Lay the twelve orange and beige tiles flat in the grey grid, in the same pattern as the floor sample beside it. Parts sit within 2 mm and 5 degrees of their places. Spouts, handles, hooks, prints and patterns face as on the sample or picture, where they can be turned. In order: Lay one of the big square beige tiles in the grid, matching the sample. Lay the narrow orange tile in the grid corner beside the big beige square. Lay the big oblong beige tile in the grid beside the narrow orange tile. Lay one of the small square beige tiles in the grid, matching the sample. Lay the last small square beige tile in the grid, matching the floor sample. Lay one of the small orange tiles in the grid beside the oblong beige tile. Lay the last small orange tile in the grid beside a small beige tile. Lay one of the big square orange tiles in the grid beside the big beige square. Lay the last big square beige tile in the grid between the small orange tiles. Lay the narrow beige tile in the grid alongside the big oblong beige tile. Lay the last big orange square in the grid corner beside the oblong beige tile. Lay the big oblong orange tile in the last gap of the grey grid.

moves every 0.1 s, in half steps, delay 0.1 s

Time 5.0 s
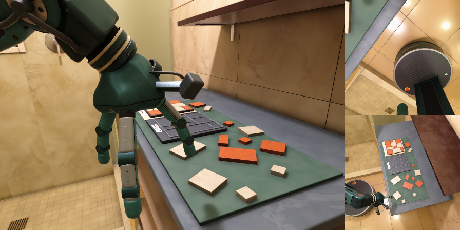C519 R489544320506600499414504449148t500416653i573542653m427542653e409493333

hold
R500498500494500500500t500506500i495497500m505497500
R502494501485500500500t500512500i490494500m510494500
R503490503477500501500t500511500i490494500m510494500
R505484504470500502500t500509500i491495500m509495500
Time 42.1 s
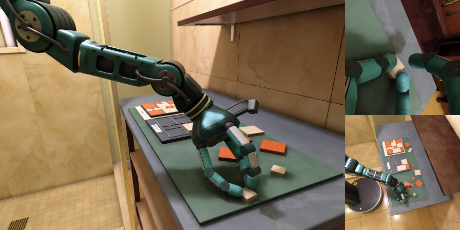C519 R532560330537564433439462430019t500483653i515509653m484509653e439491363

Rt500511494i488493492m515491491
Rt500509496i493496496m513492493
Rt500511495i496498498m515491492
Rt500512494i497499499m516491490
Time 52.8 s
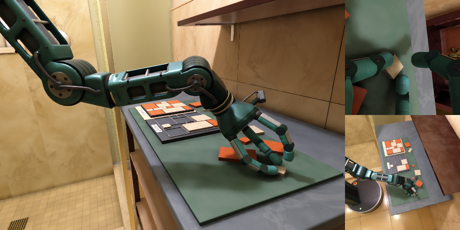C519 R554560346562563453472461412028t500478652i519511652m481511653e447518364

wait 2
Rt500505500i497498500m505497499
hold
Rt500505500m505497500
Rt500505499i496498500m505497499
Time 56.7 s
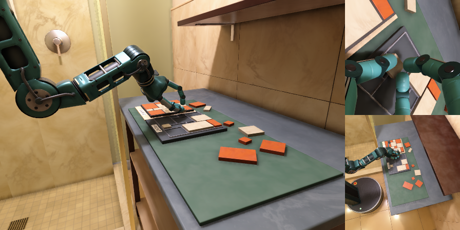C519 R506553436572563528561461431013t500483653i509505649m485509653e419528376

hold
R501504499501502507500
R500508497501504513500
R501512499501502510500
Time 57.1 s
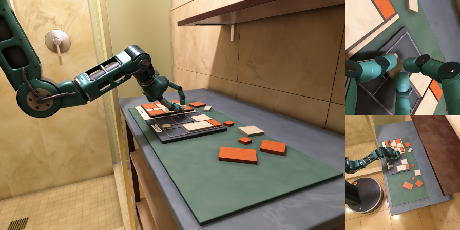C519 R506554436571565528561463430013t500483653i509505649m485509653e420528376

R500516500
R500516500
R499510499
R500506500
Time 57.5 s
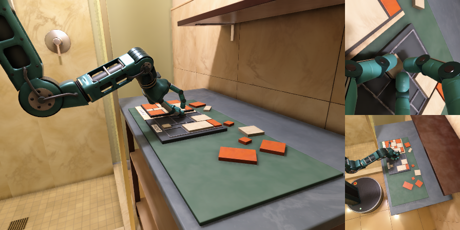C519 R506557435569567528562465430013t500483653i509505649m485509653e421527377

R500502500
hold
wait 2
Rt500504498i502501501m506497497
Rt500499499i507504503m500500499
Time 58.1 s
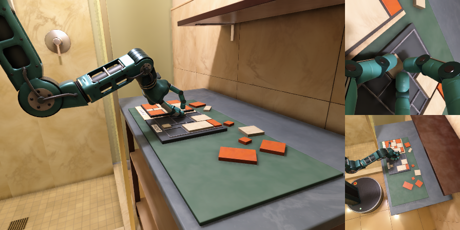C519 R506557435569567528562465430013t500483653i509505649m485509653e421527377

Rt500496499i510506503m497502499
Rt500495500m496503500
hold
Rt500498500
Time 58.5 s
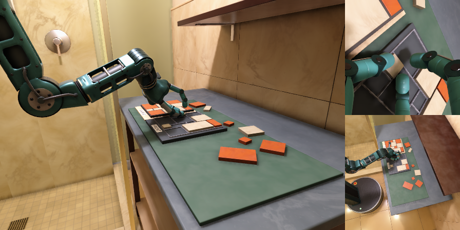C519 R506557435569567528562465430025t500479652i518510652m482510652e421527377

hold
R500498500
R500494500
R501488499
R504482493500498500500
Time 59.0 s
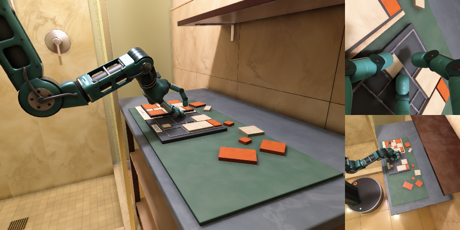C519 R506556435569567528562465430028t500478652i519511652m481511652e421527377

R512478483501496499500
R528478465500494497500
R544482444500492497500
R558490428500490497500
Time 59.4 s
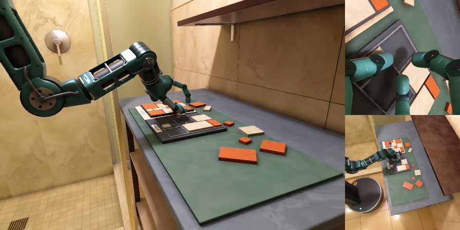C519 R510552430569566530564464432028t500478652i519511652m481511652e423527376

R564498417499490499500
R569502413499492499500
R569504413500492497500
R569508413500492497500
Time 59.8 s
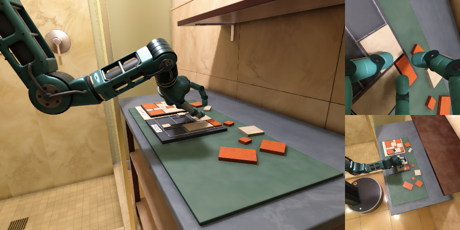C519 R523552413567565535568464436028t500478652i519511652m481511652e432525373

R567510414500492497500
R567512414499492499500
R566514415499490499500
R561516422499490499500
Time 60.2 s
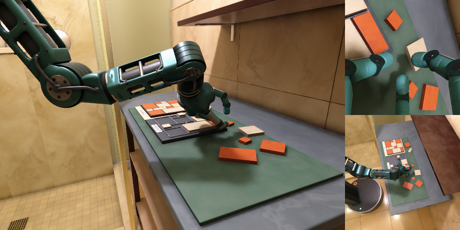C519 R537554395566564540572463441028t500478652i519511652m481511652e445519366

R551516435500492497500
R535516456499494499500
R520516472499496499500
R509510489
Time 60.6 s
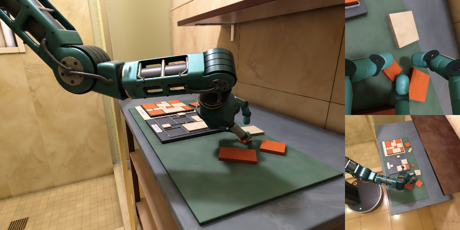C519 R547557383564563544575462446028t500478652i519511652m481511652e457511359

R502504496
hold
R500500500
R501502501
R504510502
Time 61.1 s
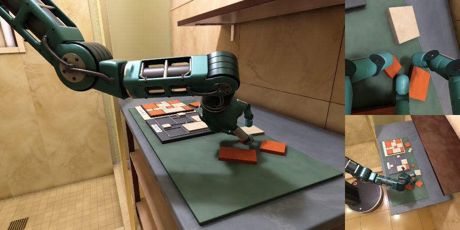C519 R547558382564563544575461446028t500478652i519511652m481511652e459509358

R506516500
R504514499
hold
hold
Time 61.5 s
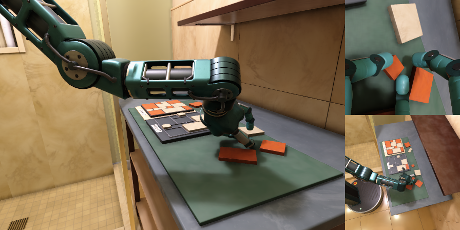C519 R548561382564563544574461446028t500478652i519511652m481511652e460508358

hold
Rt500502500i498499500m502499500
Rt500504500i496498500m504497500
hold
Rt500505500i496498500m505497500
Rt500505500i496498500m505497499
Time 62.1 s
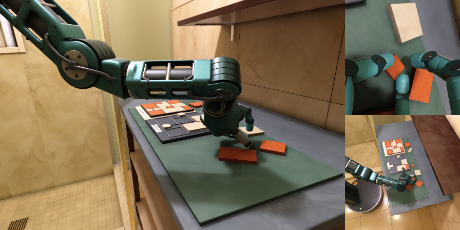C519 R548561382564563544574461446023t500479653i516509652m482510653e460508358

Rt500502500i499500500m503498499
Rt500507497i493496497m510494495
Rt500512494i487493493m516491491
Rt500514493i484491491m519489489
Rt500512494i490494494m517490490
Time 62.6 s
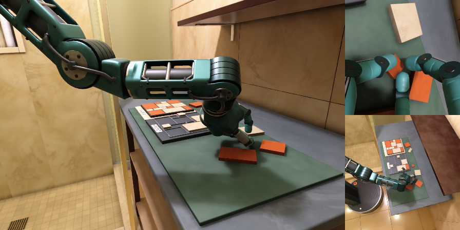C519 R548560382565563544574461446014t500483652i509505650m485509653e460508358

R500500500t500514494i495497497m519489490
R500496500m519489489
R500490503t500512494i502501501m517490491
R498478504500502500500t500508496i507504504m511494494
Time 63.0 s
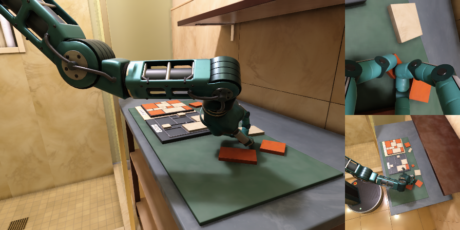C519 R548560382564563544575461446008t500483653i499499644m485509653e460508358

R493468510500504500500t500506497i509505505m508495496
R478460521500506500500
R462460536500510500500t500507497i503502502m509495496
R446468551500510500500t500508497i499500500m510494495
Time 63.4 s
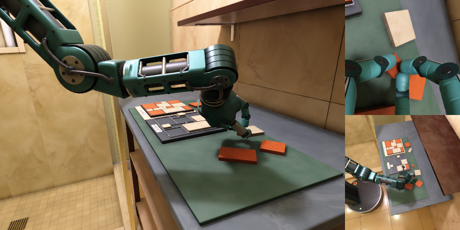C519 R546554384565563542573461444011t500482653i506504648m485508653e456511360

R436478564500510500500t500509496i497498499m512493494
R430488569500510500500t500511495i495497498m513492493
R430496569501510499500t500512494i495497497m515492492
R429504568501510499500t500511495i498499499m513493493
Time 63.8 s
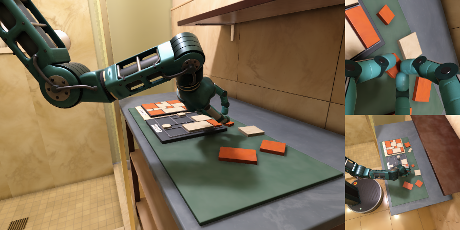C519 R534549396568564536569461438010t500482653i504503648m486508653e442520366

R431508566501510499500t500507497i504502502m508495496
R438510559500510500500i505503503
R448510553500508500500
R464512537500508500500
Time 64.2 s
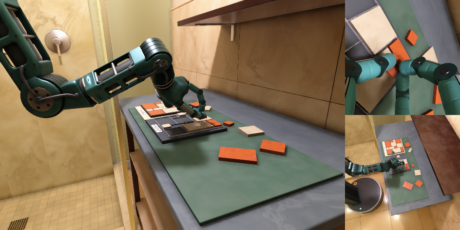C519 R520551410571563531564461433010t500482653i505503648m486508653e428526371

R477512522
R490508510501502499500
hold
hold
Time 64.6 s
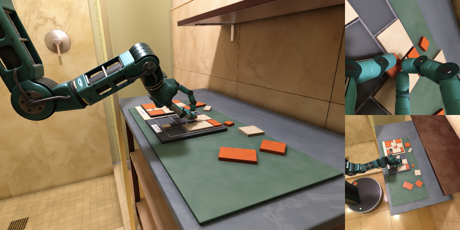C519 R514553415572563528561461431012t500482653i507504649m486508653e421528372

hold
R500504497505504509500
R500510494511506514500
R502514496508504512500
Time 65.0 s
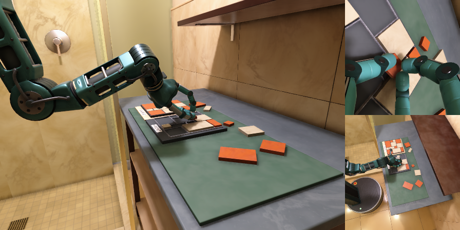C519 R514553415571564528561463430012t500482653i507504649m486508653e422528372

R500516497
R500514500
R499510501
R499506501
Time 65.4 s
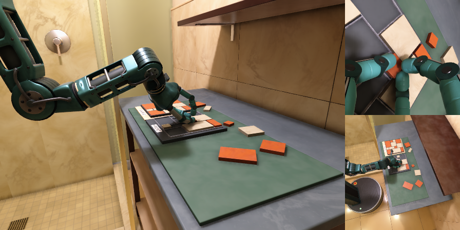C519 R514556414569567529561469427012t500482653i507504649m486508653e422528371

hold
Ri499500499m509495495
Rt500509496i498499498m511494494
Rt500510496i497498498
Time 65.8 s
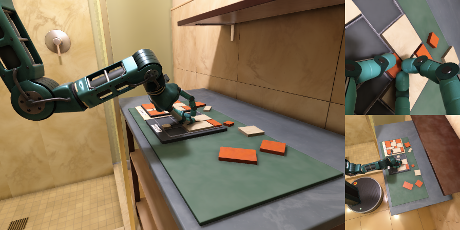C519 R514557414569566529561469427012t500481653i507504649m486508653e422528371

Rt500507497i501501501m507496496
Rt500501498i509505503m500500498
Rt500497499i514508505m495503500
R500500500t500497499m494503500
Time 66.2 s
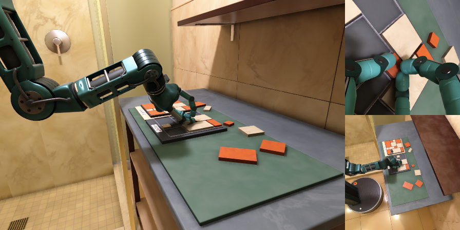C519 R514557414569566529561469427012t500481653i507504649m486508652e422528371

Rt500497500m493504501
Rm493504502
Rm493504502
R500498500500502500500
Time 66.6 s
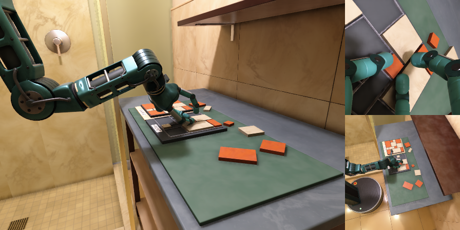C519 R514557415569566529561469427025t500478652i518511653m483510651e422528371

R500496500m493504503
R501490499500500500500
R507480499497494503500
R520474500496488504500m498501501
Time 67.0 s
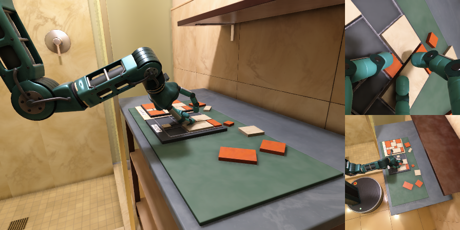C519 R514556414568567529561469427030t500477652i518511653m478513653e422528371

R545476504493482507500m503499499
R571486505490476510500m504498499
R593498505488474511500
R603510507488476511500
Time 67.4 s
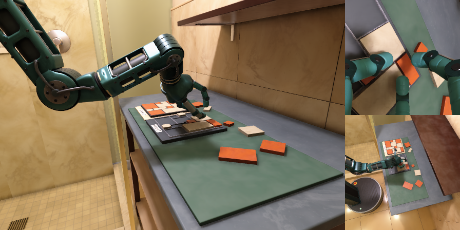C519 R524552415560572534572468439029t500477652i518511653m479512653e437523373

R592516506488478511500
R576520505490478510500
R552522503491480508500
R534522501493486507500
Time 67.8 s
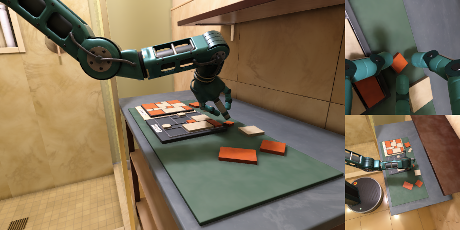C519 R543555417549579538584470454028t500477652i518511653m481511653e461507376

R514518500494492506500
hold
hold
R500500500500500500500
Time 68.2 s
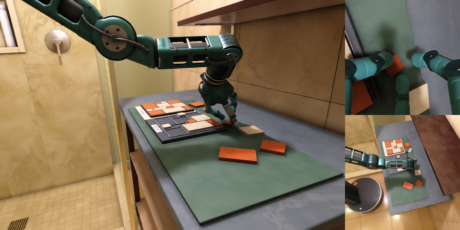C519 R545558417545581538587471460028t500477652i518511653m481511653e470497378

R500500500
hold
R500508497
R502518496501500499500
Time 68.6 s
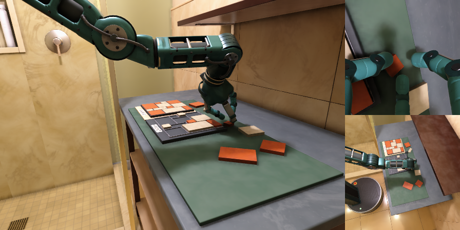C519 R545558417545581538587471460028t500477652i518511653m481511653e471497378

R502518496
hold
hold
Rt500501500i499499500m502499500
R500500500t500505500i495497500m505497500
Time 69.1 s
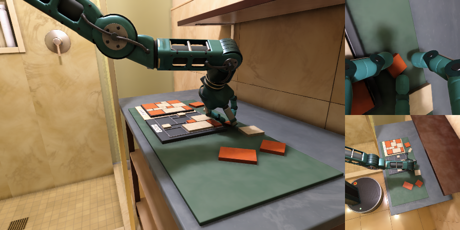C519 R546561416545581538587471459028t500477652i518511653m481511653e471496377

hold
Rt500505500i495497500m501499500
Ri499499500m503498499
Rt500507497i493496496m510494495
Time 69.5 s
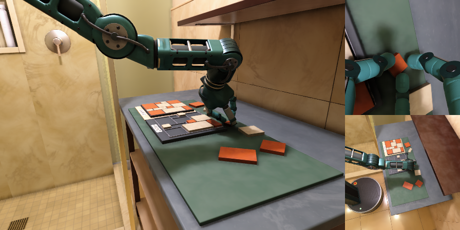C519 R546561416545581538587471459020t500481653i514508653m482510654e471496377

Rt500511495i487493493m517490492
Rt500513493i484491490m519489489
Rt500512495i490494495m517490491
Rt500513494i495497497m518490490
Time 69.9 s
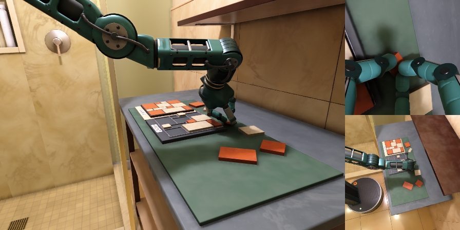C519 R546560416545581538587471459007t500483652i501500645m485509653e471496377

hold
R500498500
R500494500
R497482503500502500500t500511495i503502502m515491492
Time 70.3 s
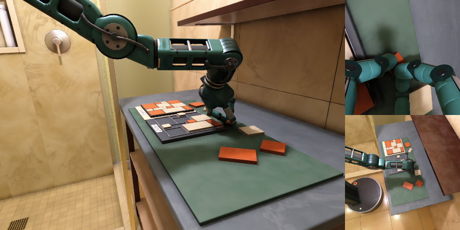C519 R546560416545581538587471459008t500482653i498499644m485509653e471496377

R493470504500506500500t500507497i508504505m509495495
R477462511500510500500t500506497i508505505m508495496
R456458517500514500500
R433466525500514500500t500507497i501501501m510494495
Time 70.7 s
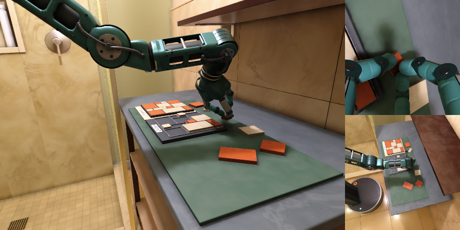C519 R543554417547581536585471455011t500482653i505503648m485509653e467501378

R414476532500514500500t500509496i498499499m512493494
R406488535500514500500t500510495i495497497m513492493
R404494536500514500500t500512494i494497496m515491491
R407500536501516499500t500513493i494497496m516491490
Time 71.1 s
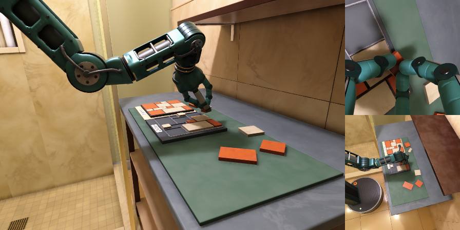C519 R525550424550581530579471447009t500482653i503502647m486508653e451514380

R407506536501516499500t500514493m517490490
R416510533500514500500t500512495i501500500m514492492
R426512529500514500500t500508497i506504504m509495495
R444512523500512500500t500507497i507504505m508495496
